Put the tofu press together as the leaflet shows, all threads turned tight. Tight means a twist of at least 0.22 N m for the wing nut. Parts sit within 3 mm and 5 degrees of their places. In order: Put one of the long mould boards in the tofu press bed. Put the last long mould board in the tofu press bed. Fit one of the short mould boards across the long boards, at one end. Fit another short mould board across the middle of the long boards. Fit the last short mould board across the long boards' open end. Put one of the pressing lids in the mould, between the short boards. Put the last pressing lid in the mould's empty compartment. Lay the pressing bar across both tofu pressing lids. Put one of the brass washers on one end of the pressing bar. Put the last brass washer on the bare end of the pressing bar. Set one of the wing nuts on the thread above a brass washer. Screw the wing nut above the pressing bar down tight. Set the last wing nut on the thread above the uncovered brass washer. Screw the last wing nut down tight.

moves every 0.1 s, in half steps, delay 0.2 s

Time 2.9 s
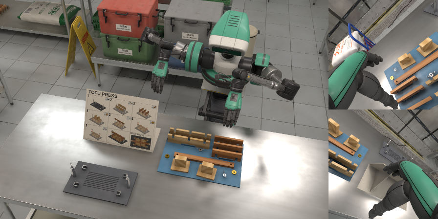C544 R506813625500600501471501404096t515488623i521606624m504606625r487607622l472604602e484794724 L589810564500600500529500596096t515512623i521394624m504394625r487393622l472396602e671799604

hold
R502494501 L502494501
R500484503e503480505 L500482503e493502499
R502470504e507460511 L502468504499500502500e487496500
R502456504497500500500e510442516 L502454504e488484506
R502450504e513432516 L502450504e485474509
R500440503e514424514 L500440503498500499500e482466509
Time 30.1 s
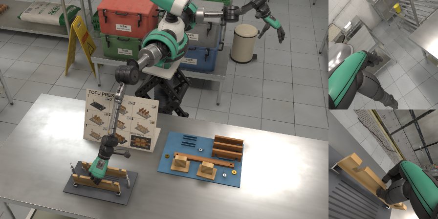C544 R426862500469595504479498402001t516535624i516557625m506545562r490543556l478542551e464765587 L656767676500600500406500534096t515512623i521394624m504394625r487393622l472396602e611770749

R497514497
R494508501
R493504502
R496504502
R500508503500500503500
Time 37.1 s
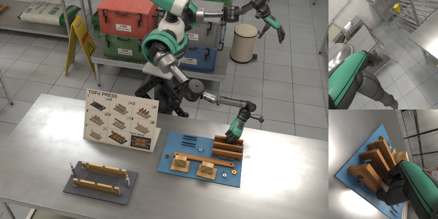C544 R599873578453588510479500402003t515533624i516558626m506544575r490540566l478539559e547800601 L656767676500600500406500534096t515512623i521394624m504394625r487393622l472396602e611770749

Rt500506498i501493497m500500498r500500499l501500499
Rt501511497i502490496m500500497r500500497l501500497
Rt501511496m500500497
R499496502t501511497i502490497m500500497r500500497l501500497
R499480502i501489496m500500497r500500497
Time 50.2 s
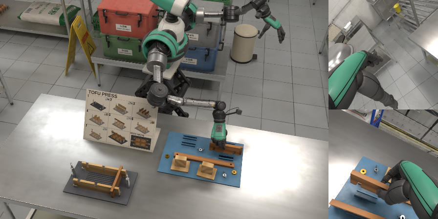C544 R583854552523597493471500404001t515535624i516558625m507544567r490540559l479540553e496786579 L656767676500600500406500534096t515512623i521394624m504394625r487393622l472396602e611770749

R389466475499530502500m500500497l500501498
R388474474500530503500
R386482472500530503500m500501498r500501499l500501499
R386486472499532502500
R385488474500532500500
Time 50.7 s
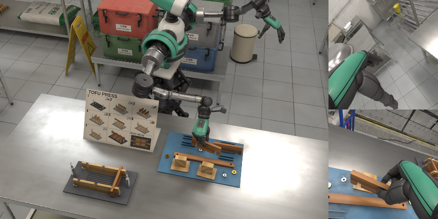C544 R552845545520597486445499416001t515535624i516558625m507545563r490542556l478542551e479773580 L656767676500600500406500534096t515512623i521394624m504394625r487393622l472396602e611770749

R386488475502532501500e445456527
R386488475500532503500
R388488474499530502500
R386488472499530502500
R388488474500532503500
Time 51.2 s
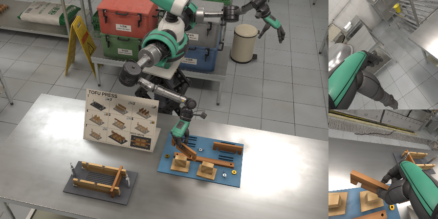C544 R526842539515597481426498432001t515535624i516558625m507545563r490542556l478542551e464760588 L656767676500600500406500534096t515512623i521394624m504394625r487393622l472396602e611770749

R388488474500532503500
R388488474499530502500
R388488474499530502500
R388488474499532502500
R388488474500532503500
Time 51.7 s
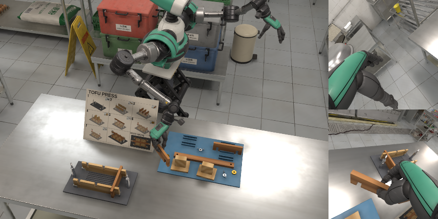C544 R497839532509597477411497455001t515535624i516558625m507545563r490542556l478542551e455751596 L656767676500600500406500534096t515512623i521394624m504394625r487393622l472396602e611770749

R388486474500530503500e480490525
R389486472499530502500
R388488474500532500500
R388490474500532500500
R388492474499532502500
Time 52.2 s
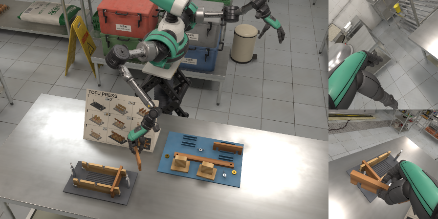C544 R468836525501597475402496481001t515535624i516558625m507545563r490542556l478542551e451748602 L656767676500600500406500534096t515512623i521394624m504394625r487393622l472396602e611770749

R389498472499530502500
R390504473500530503500
R393518473500530503500
R398534474499530502500
R417556479499524502500
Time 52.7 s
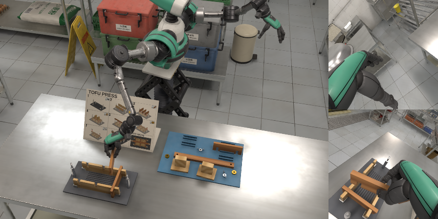C544 R439836518493597475400495508001t515535624i516558625m507545563r490542556l478542551e451751601 L656767677500600500406500534096t515512623i521394624m504394625r487393622l472396602e611770749

R439570484500518500500
R466568491500510500500
R487554497
R499530502
hold
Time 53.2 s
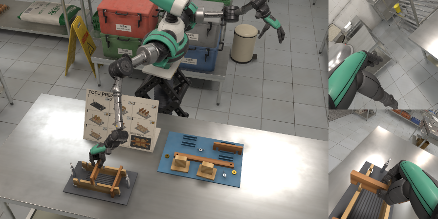C544 R424851514490596476403495522001t515535624i516558625m507545563r490542556l478542551e456762593 L656767676500600500406500534096t515512623i521394624m504394625r487393622l472396602e611770749

hold
hold
R505508504500502497500
R507518508498504493500
R507520508
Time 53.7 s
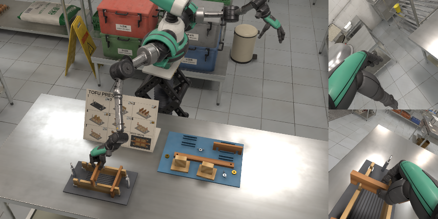C544 R425853515490597476403496523001t515535624i516558625m507545563r490542556l478542551e456762592 L656767676500600500406500534096t515512623i521394624m504394625r487393622l472396602e611770749

R502516504
R502518501
R500522500
R501530498
R502536501
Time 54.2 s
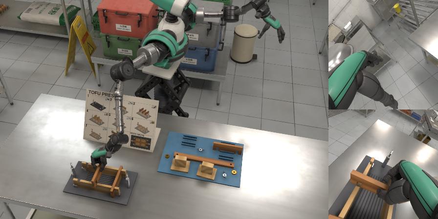C544 R425858515492596475403498523001t515535624i516558625m507545563r490542556l478542551e458764591 L656767676500600500406500534096t515512623i521394624m504394625r487393622l472396602e611770749

R502538501e513522490
R500538503e512526489
R500536500
R500534500
R500522500
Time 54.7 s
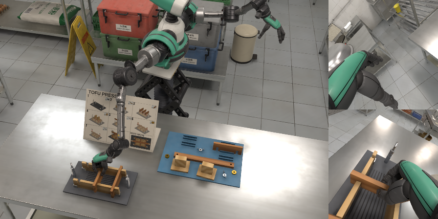C544 R425868515492596475403498523001t515535624i516558625m507545563r490542556l478542551e461770588 L656767676500600500406500534096t515512623i521394624m504394625r487393622l472396602e611769749

hold
hold
hold
R500500500t501507498i501494498r500501500
R500498500t500502499i500498499
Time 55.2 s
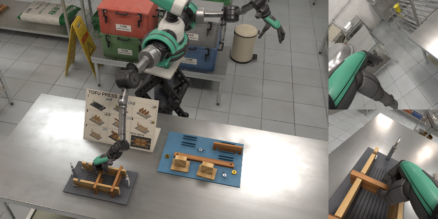C544 R425870515492596475403498523001t515535624i516558625m507545563r490542556l478542551e463772587 L656767677500600500406500534096t515512623i521394624m504394625r487393622l472396602e611770749

Rt500499500i500501500r500499500
R500494500t500499500i500501500r500499500
R499474502t500498500i500502500
R505452504500498500500t500498500
R530442511500492500500t500496500i499503500
R562448519500482500500m500500502r500500503l500500502
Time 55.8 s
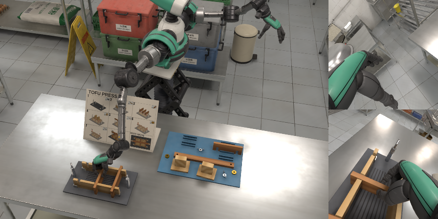C544 R426864516492597475403498522006t515532624i516561625m507545563r490542556l478542551e460769589 L656767676500600501406500534096t515512623i521394624m504394625r487393622l472396602e611770749

R590462526500474500500t500497500i499504500m500497505r500499504l500499503
R604476530500470500500t500498500m500497506r500497504l501498506
R612488534500470500500i500502500m499499506r500499505l500499503
R612492534500470500500t500498500m499501504r500500504
R612494534500470497500m500501504r500501503l500500502
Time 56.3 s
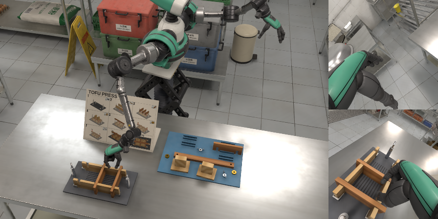C544 R448858522497597474400498502010t515529624i515565625m507543570r491539562l478540556e454758595 L656767677500600500406500534096t515512623i521394624m504394625r487393622l472396602e611770749

R610496535501470498500r500500502
R610498535500470500500m500500502r500500502
R612498534500470500500i500501500l501499502
R610500532501470498500
R610498532501470498500e514516486
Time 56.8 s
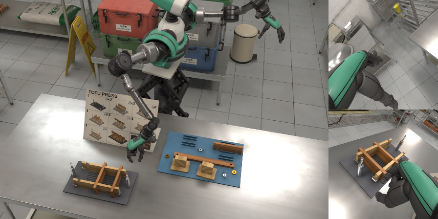C544 R477857531504597475403498476012t515527624i515566625m506543574r491540566l478540558e455756595 L656767677500600500406500534096t515512623i521394624m504394625r487393622l472396602e611770749

R609498534500468500500e515520484
R612498534498468499500
R610498532501470498500
R610498532501470498500
R610498532500470500500
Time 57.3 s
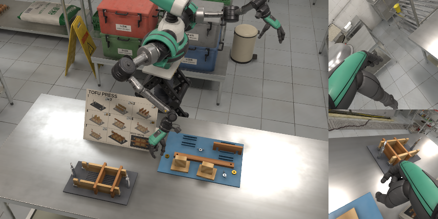C544 R508857540512597478414499449013t515527624i515567625m506543574r491540566l479539559e460761590 L656767677500600500406500534096t515512623i521394624m504394625r487393622l472396602e611770749

R610498535498470499500t500499500
R610498535501470498500
R610498532501470498500
R610498532500470500500
R610498532498470499500i500501500
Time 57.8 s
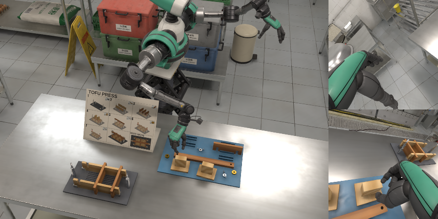C544 R537857549517597483431499428013t515527624i515567625m506543574r491540566l479539559e471769583 L656767676500600500406500534096t515512623i521394624m504394625r487393622l472396602e611770749

R612498534500470500500
R610498532501470498500
R609498534501470498500
R610500532500470497500t500499500
R612502534498470499500e573532495
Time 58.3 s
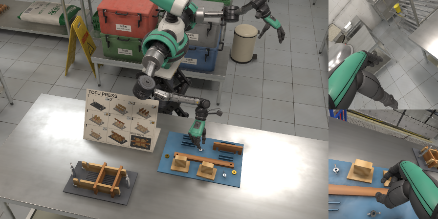C544 R565857558521597489453500412014t515527624i515568625m506543574r491540566l479539559e487780579 L656767676500600500406500534096t515512623i521394624m504394625r487393622l472396602e611770749

R610506532498470499500
R606510531500470500500
R593520529500474500500
R566528520501482498500
R538532513501490498500
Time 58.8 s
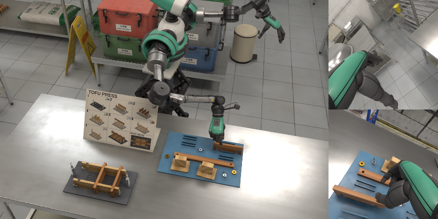C544 R592860565523597494476500403015t515526624i515568625m506543574r491540566l479539559e505788579 L656767676500600500406500534096t515512623i521394624m504394625r487393622l472396602e611770749

R513524506
R502508501498498499500
R498500499
hold
R500502500
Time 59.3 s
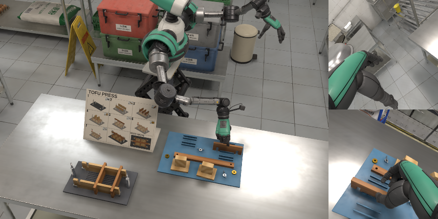C544 R595864566524597495479500402015t515526624i515568625m506543574r491540566l479539559e509791580 L656767676500600500406500534096t515512623i521394624m504394625r487393622l472396602e611770749

R499512502
R499524502
R499532502
R500530500t501502500i500498500
R500528500t501504500i500496500
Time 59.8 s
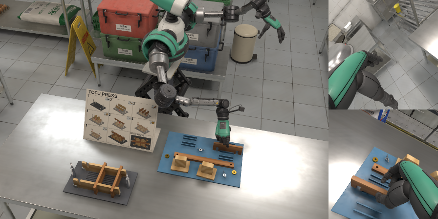C544 R595868567524597495479500402015t515526624i515568625m506543574r491540566l479539559e510792581 L656767676500600500406500534096t515512623i521394624m504394625r487393622l472396602e611770749

R500524500
R499516502503500500500t500503500i500496500
Rt500503500i500496500
R498500499500500500500i500496500
Rt500503500i500496500
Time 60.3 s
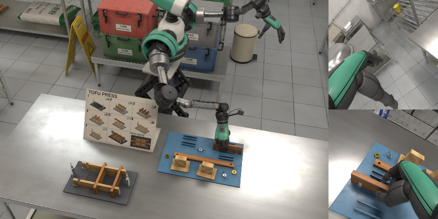C544 R595873567524597496479501402006t515531624i516562625m506543574r491540566l479539559e511794581 L656767676500600500406500534096t515512623i521394624m504394625r487393622l472396602e611770749

Ri500496500
Rt499503500i500495500
Rt500503500i501495500
Rt500501500i500498499
R500496500t501506498i501494497m500500499r500500498l500500499
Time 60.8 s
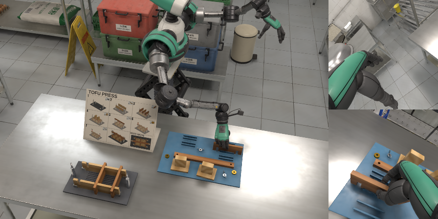C544 R595873567524597495479500402002t515533624i516557626m506543574r491540566l479539559e511794581 L656767676500600500406500534096t515512623i521394624m504394625r487393622l472396602e611770749

R500480500t501510497i502491496m500500497r500500497l500500497
R498458499l501500497
R491438498500502500500m500500497r500500497e483470489
R477428497500504500500m500500497r500500497l501501498
R452424489500512500500m500500497l500500498
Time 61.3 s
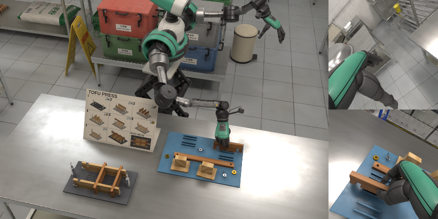C544 R594866566524597495479501402001t515534624i517556625m506543571r491540563l479539556e509791580 L656767676500600500406500534096t515512623i521394624m504394625r487393622l472396602e611770749

R426430484500518500500m500500497r499500497l500500498
R407444479499522502500m500500497l500500498
R396460475499524502500m500500497r500501497l500501498
R392474474499524502500
R390484473500526500500t502509497m500501497r500501498l500501498
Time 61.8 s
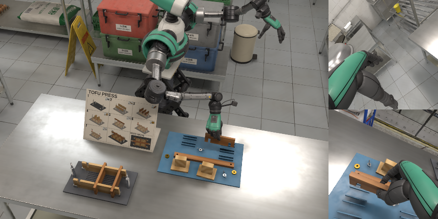C544 R576851562523597491464500407001t515534624i517556625m506544566r490540559l479540553e493782578 L656767676500600500406500534096t515512623i521394624m504394625r487393622l472396602e611770749

R390492473502526501500
R390496473500526503500
R389498475499526502500r499501499l500501499
R389498475499528502500
R389498475499528502500e436464531
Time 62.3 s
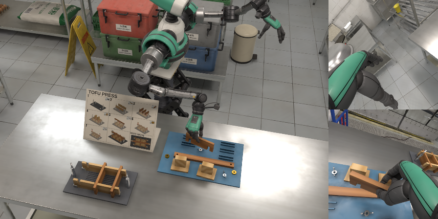C544 R545848554520597485442499419001t516534624i517557625m506545563r490541556l478541551e474771582 L656767676500600500406500534096t515512623i521394624m504394625r487393622l472396602e611770749

R390498473500526503500r500502500
R392498474500526500500
R390498473502526501500
R392496474499526502500
R390498473499526502500
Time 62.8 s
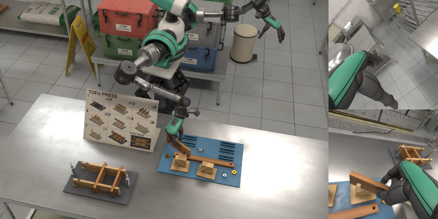C544 R516847548515597481424499434001t516534624i517557625m506545563r490543556l478542550e459761591 L656767676500600500406500534096t515512623i521394624m504394625r487393622l472396602e611770749

R392498474499526502500
R390498473500526503500
R390498473500526503500e467482538
R390498473500526500500
R392498474500528500500
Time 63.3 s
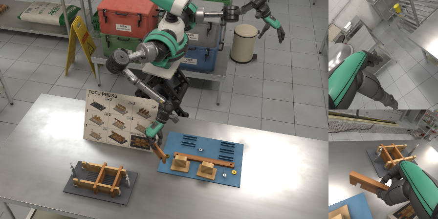C544 R491847541509597477413497451001t516534624i517557625m506545563r490543556l478542550e449753601 L656767676500600500406500534096t515512623i521394624m504394625r487393622l472396602e611770749

R392496474499528502500
R392496474500526503500
R392498472500526503500
R392498472500526500500
R390498473500526500500
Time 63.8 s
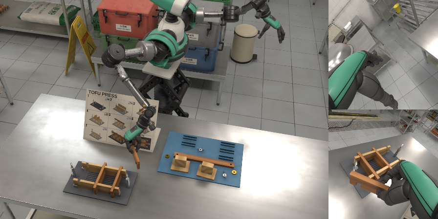C544 R463846535503597475404496473001t516534624i517557625m506545563r490543556l478542550e445750607 L656767676500600500406500534096t515512623i521394624m504394625r487393622l472396602e611770749

R390496473499526502500
R392496474499526502500e494514501
R392498474499526502500
R392502474499526502500
R393504473500526503500
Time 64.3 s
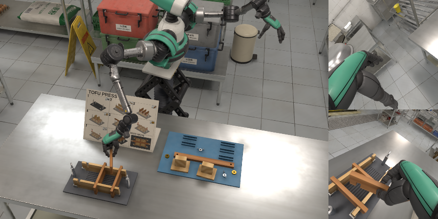C544 R434846528497597475400496496001t516534624i517557625m506545563r490543556l478542550e443752608 L656767676500600500406500534096t515512623i521394624m504394625r487393622l472396602e611770749

R395508471502526501500
R400512474500526500500
R411518477499524502500
R437528485499516502500
R465532492499508502500
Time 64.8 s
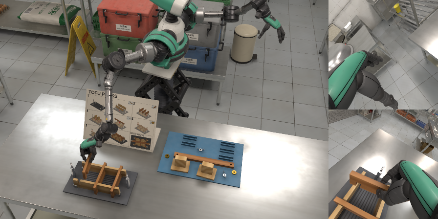C544 R408848521491597476402495518001t516534624i517557625m506545563r490543556l478542550e446761602 L656767676500600500406500534096t515512623i521394624m504394625r487393622l472396602e611770749

R487522497
hold
hold
hold
hold
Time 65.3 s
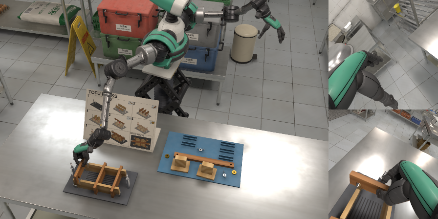C544 R403853520489596476403495522001t516534624i517557625m506545563r490543556l478542550e448766599 L656767676500600500406500534096t515512623i521394624m504394625r487393622l472396602e611770749

R502504501501502498500t502509498i500492498
R500508503501504496500
R502508504499504494500
R501508506499504494500
R499510504
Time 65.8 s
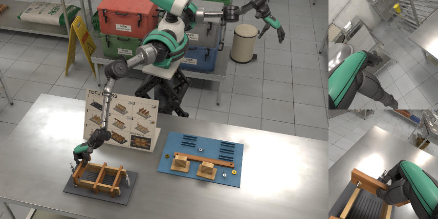C544 R403854520491597476403497524001t517535624i516557626m506545563r490543556l478542550e448767599 L656767676500600500406500534096t515512623i521394624m504394625r487393622l472396602e611770749

R499512502
R500518500
R502524501
R503530500
R500534500
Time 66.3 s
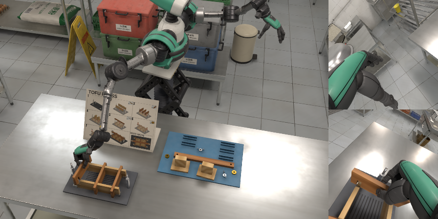C544 R403859521492597476403498525001t517535624i516557626m506545563r490543556l478542550e449770598 L656767676500600500406500534096t515512623i521394624m504394625r487393622l472396602e611770749

R500538500
R500538500
R500538500e508532493
R500536500e505536497 Le500502500
R501530498t498508497i502491496e504528498
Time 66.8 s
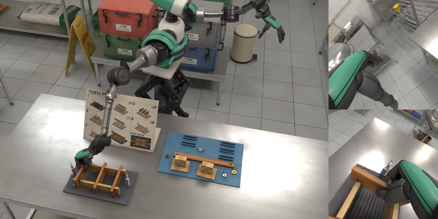C544 R403867521492597476403498525001t518534624i516556626m506545562r490544556l478542550e452776595 L657767677500600500406500534096t515512623i521394624m504394625r487393622l472396602e611770749

hold
hold
hold
R504514498
R504502498
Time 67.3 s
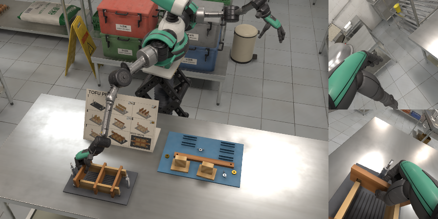C544 R403867521492597477403498524003t518532624i517554624m507545560r490544555l478542550e452778595 L657767677500600500406500534096t515512623i521394624m504394625r487393622l472396602e611770749

R501492498
R501480498499500502500
R499468502
R497462503
R496464505
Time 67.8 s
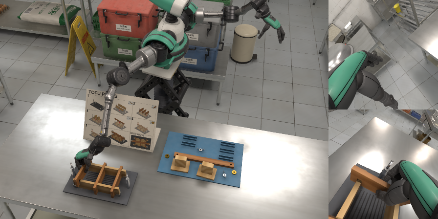C544 R403864521492597477403498524002t516532624i517555624m506545562r490544556l478542550e450774597 L656767676500600501406500534096t515512623i521394624m504394625r487393622l472396602e611770749

R497470503
R496480502
hold
Rt501510498
hold
